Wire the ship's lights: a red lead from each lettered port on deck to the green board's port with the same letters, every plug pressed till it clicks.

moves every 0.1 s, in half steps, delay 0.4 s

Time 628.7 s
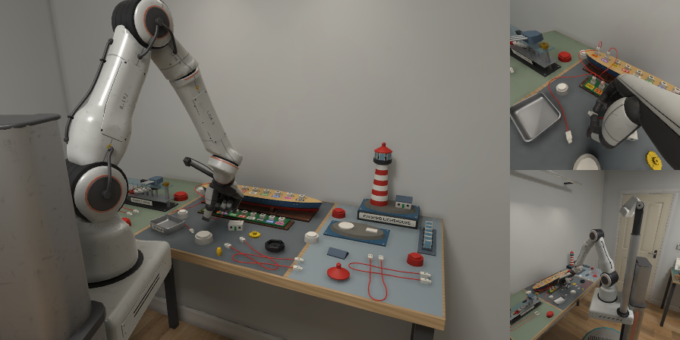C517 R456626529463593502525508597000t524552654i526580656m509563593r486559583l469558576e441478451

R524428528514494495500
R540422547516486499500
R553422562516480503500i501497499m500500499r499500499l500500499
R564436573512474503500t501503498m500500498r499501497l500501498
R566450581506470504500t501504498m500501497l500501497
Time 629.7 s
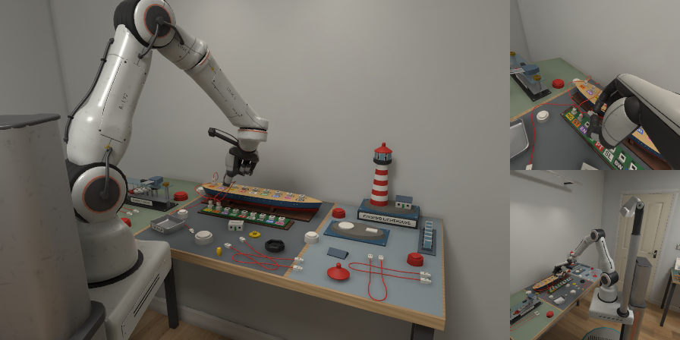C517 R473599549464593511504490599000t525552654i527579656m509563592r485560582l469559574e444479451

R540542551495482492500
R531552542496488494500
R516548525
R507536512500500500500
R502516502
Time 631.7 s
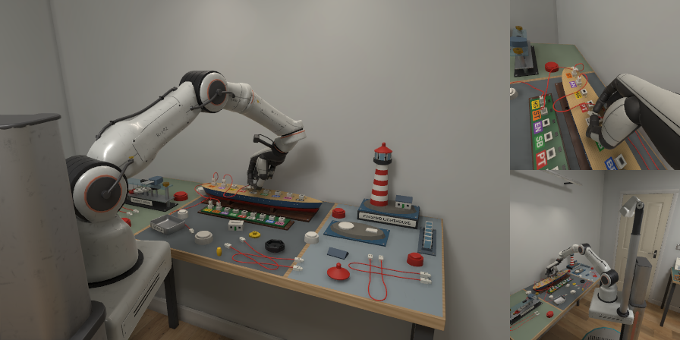C517 R493616573468594489469500595000t525552654i526580656m509563594r486559584l469557576e467515479

R500518498488500531500
R500518498488500531500m500500501
R498518496490500529500
R496518494493500519500
hold
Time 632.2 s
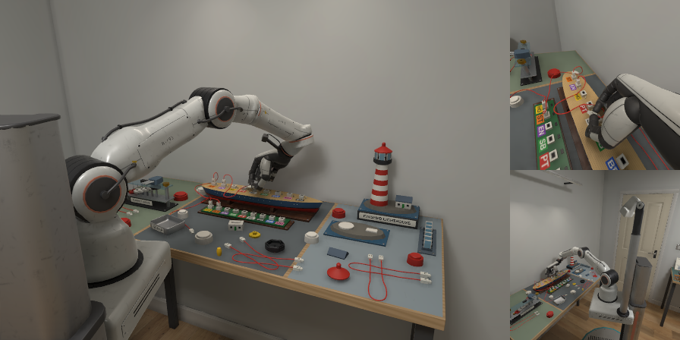C517 R493616574453587485469500595000t527552653i526580656m510563594r486560583l469558575e472528481

hold
hold
hold
hold
R494516494498498502500t498506499i501494498m500500498r499501498l500501499
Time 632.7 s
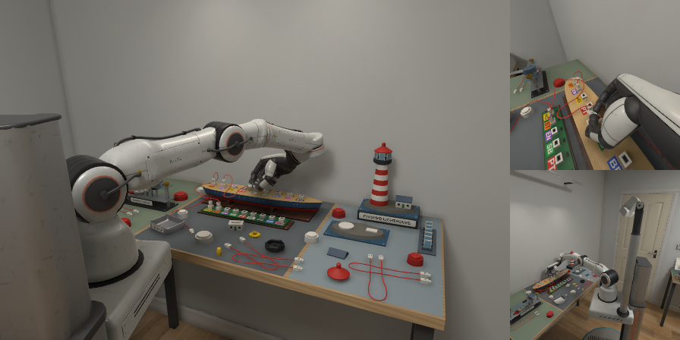C517 R493615574439576480469500595000t527552653i526580656m510563595r486559584l470557576e476548483

R494518494m500501497r499501497l500501498
hold
R492518495498500502500m500501497r500501497l500501498
hold
hold
hold
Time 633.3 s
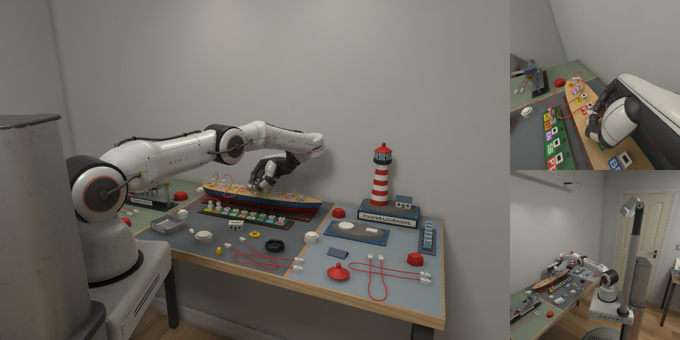C517 R493616574438576480469500595000t527552653i526580656m510563593r485560582l469558575e476550483

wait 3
Rt498504500i501496499
R492518497m499499502r500500502l501499502
R492518499m499499504r500499503
R490518501
Rm500499503r500499502l501499502
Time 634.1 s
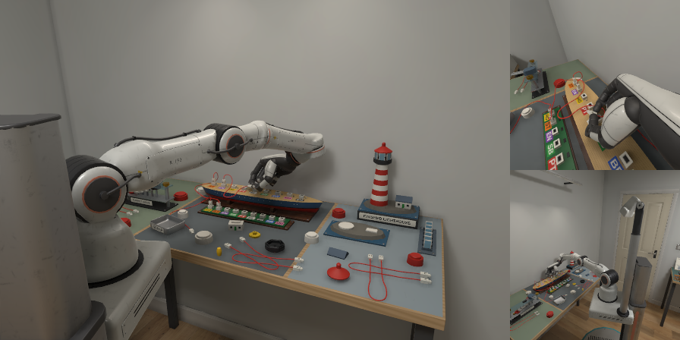C517 R493616574438576480469500595000t527552653i526580656m510564590r486561580l469559573e476550483

hold
hold
hold
R490516497
R488516497
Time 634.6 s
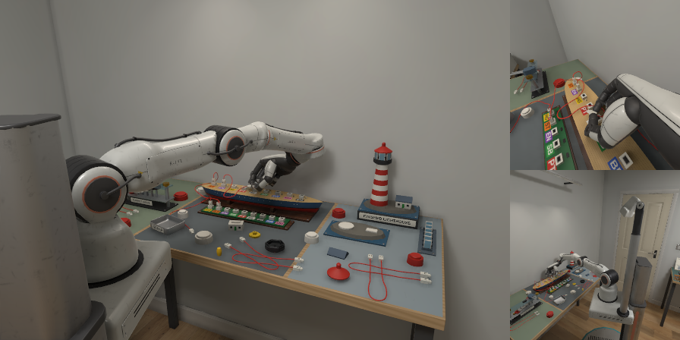C517 R493616574438576480469500595000t529553652i526580657m509563594r486559583l469558575e476551483

R486516497
R484516497
hold
hold
Rt499505498i500495498m500501499r500501499l500501499
